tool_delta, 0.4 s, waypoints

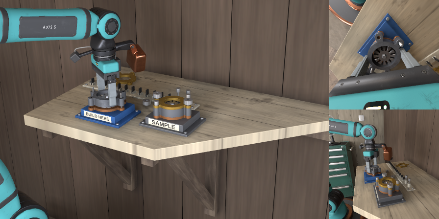R -185 646 1513, 0 100 0, -44 0 90, 83. Camera 712, -1 42 91, 100 2 0

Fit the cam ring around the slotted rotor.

R501500506500500500487
